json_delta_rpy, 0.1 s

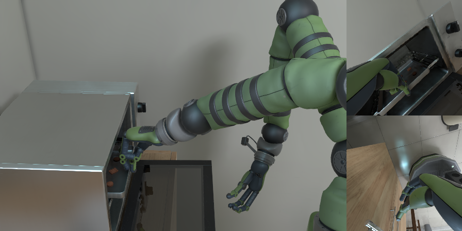R 309 -405 751, 68 71 -19, -27 0 -96, 29, tips 14 19 147, 23 63 144, 6 63 144. L 588 -305 937, 30 -4 -95, -92 24 -30, 0, tips 18 -39 145, 14 -54 144, 7 -35 69. Camera 439 462 1526, 5 -87 -49, -100 -6 0

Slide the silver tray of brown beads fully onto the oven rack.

{"left": {"thumb": {"thumb_x": -0.7, "thumb_y": 5.8, "thumb_z": 1.0}, "index": {"index_x": 0.0, "index_y": -3.4, "index_z": -0.2}, "middle": {"middle_x": -0.3, "middle_y": 0.8, "middle_z": 2.8}}}
